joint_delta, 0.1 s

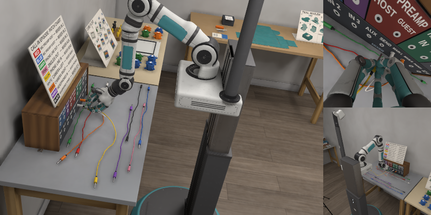R joints 7 57 124 -6 -44 108, 583 -43 98, 69 -1 -73, -23 -95 -21, 8, tips 0 -12 144, 10 -2 144, 1 7 143, -9 16 147, -13 -8 145. Torso joints 908. Camera 221 1493 1169, 0 -84 -55, -99 -8 13

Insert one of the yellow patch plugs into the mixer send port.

R504532452466516503499t500498501i501499501m500503501r501494498l501504499
